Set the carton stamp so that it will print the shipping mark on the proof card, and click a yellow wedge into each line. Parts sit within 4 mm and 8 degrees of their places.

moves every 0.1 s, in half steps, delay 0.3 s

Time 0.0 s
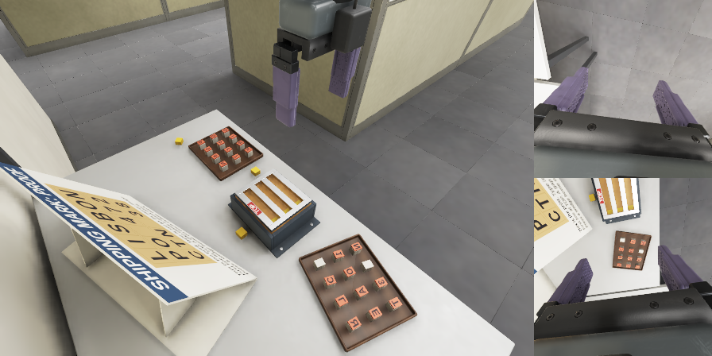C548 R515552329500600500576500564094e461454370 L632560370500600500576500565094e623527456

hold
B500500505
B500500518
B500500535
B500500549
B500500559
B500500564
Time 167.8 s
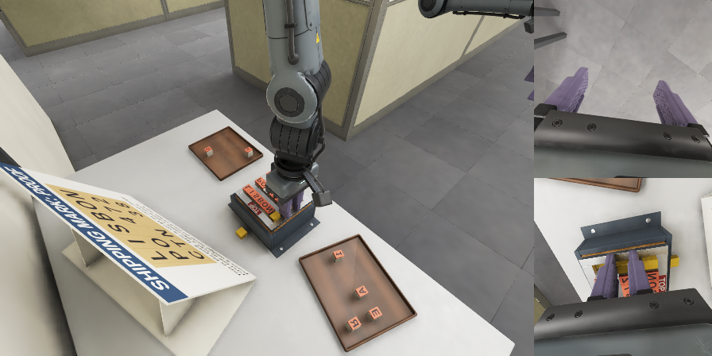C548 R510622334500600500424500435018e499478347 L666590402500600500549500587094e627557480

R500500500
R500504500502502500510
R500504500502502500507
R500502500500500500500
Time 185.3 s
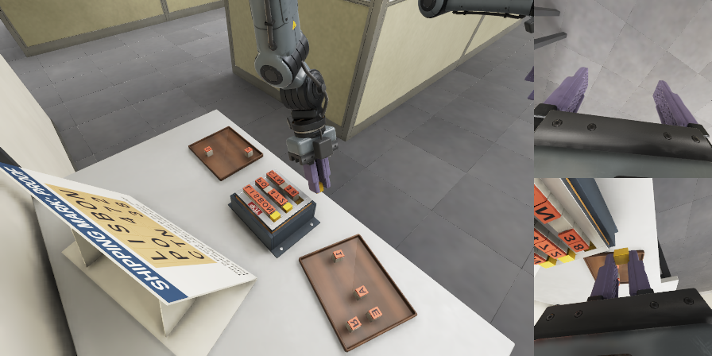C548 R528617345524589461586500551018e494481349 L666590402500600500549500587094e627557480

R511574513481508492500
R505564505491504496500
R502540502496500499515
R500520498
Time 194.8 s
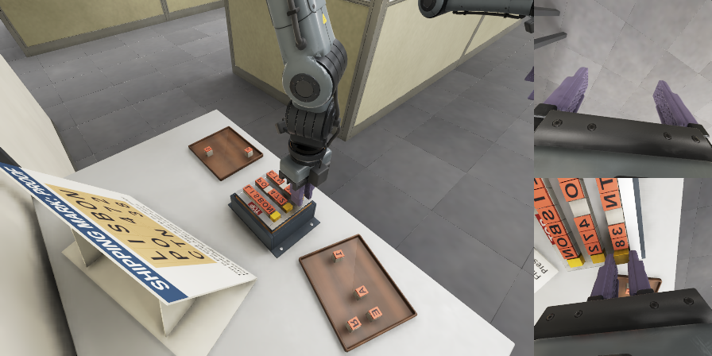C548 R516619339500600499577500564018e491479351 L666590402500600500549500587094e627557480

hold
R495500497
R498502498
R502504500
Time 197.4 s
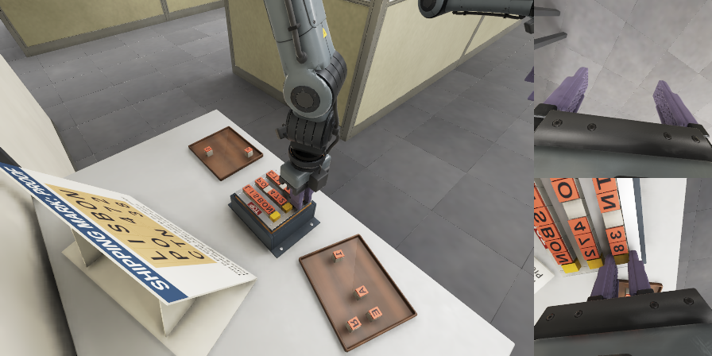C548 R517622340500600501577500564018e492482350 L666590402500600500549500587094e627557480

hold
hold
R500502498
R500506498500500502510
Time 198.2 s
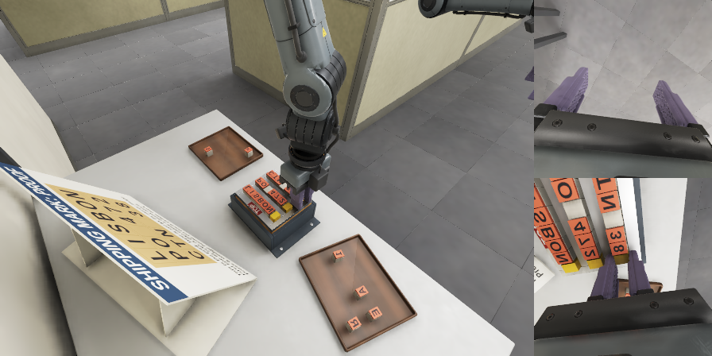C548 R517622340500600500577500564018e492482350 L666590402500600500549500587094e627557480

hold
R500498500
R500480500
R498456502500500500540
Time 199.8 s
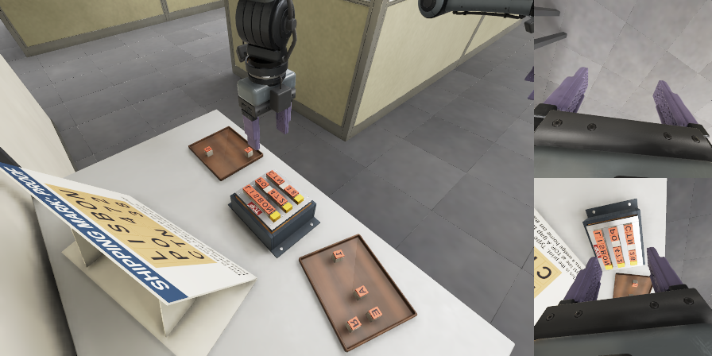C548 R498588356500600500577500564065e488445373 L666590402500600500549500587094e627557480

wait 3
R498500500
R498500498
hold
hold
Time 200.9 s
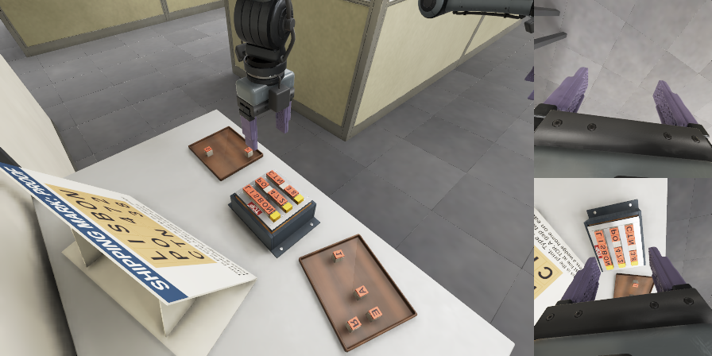C548 R498588355500600500577500564070e488445373 L666590402500600500549500587094e627557480

hold
hold
hold
hold
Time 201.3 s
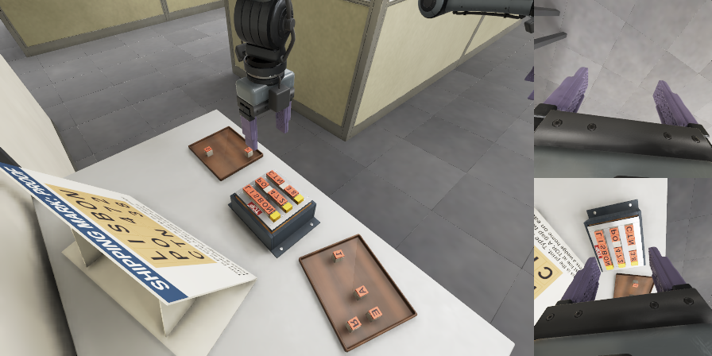C548 R498588355500600500577500564070e488445373 L666590402500600500549500587094e627557480

hold
hold
hold
hold
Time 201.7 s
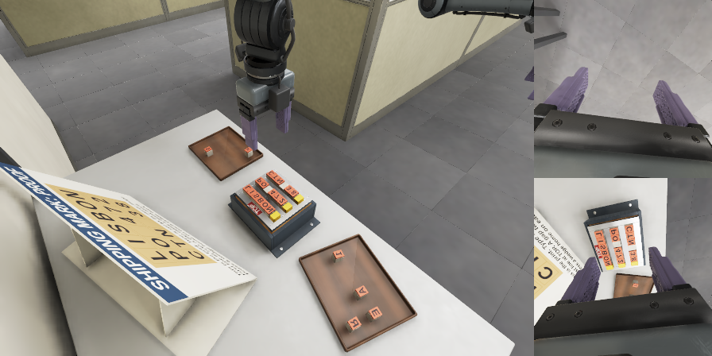C548 R498588355500600500577500564070e488445373 L666590402500600500549500587094e627557480

done
